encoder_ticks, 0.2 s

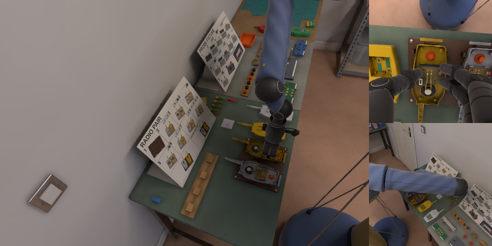R joints 72 46 -116 127 -65 -33 87, 434 -221 58, 0 0 -100, 18 98 0, 33, tips 0 -28 176, 15 27 178, -15 28 178. Torso joints 896. Base. Camera 541 371 979, 26 -57 -78, -96 -24 -15
2863,2577,731,3497,1311,1668,3033,33,0,-28,176,15,27,178,-15,28,178,896,0,0,2048

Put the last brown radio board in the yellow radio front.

2863,2578,731,3493,1316,1675,3026,18,0,-25,175,15,25,177,-15,27,177,896,0,0,2048
